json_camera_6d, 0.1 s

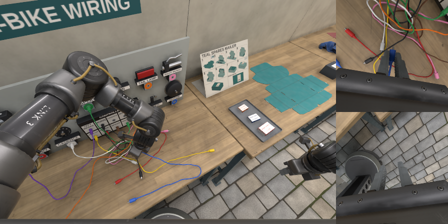R 489 245 624, -1 54 84, 99 -8 6, 28. L -148 182 726, -32 47 82, 42 -71 57, 13. Base. Head 0 52. Camera 1594, 0 -62 -78
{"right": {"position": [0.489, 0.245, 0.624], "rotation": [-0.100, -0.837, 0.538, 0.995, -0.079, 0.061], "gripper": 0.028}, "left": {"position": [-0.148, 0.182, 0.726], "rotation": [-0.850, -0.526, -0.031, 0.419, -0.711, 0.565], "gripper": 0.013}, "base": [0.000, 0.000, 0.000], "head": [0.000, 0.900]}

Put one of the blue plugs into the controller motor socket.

{"right": {"position": [0.489, 0.245, 0.624], "rotation": [-0.100, -0.837, 0.538, 0.995, -0.079, 0.062], "gripper": 0.028}, "left": {"position": [-0.165, 0.128, 0.749], "rotation": [-0.700, -0.713, 0.024, 0.633, -0.605, 0.484], "gripper": 0.000}, "base": [0.000, 0.000, 0.000], "head": [-0.001, 0.901]}
